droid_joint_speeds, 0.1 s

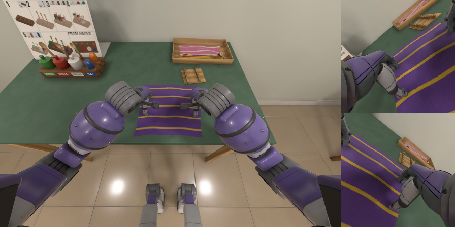R joints 44 27 -36 128 5 -95 45, 450 -107 15, 3 0 -100, 100 -3 3, 72, tips 15 3 124, 21 90 126, 4 89 125, -13 90 122. L joints 46 29 -37 127 9 -92 44, 457 107 15, 3 0 -100, -100 3 -3, 73, tips 15 -2 124, 21 -90 126, 4 -90 125, -13 -91 122. Torso joints 408. Base. Head 0 60. Camera 160 0 451, 50 0 -87, 0 -100 0

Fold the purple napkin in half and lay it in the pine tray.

[0.03, -0.02, 0.01, -0.06, 0.02, 0.02, -0.02, 0.50, -0.010, 0.012, -0.001, 0.000, -0.011, 0.000, 0.000, -0.023, 0.000, 0.000, -0.021, 0.000, 0.05, -0.03, 0.01, -0.10, 0.03, 0.04, -0.03, 0.50, -0.010, -0.011, 0.001, 0.000, 0.016, 0.000, 0.000, 0.020, 0.000, 0.000, 0.021, 0.000, 0.000, 0.000, 0.000, 0.00, 0.00, 0.00]
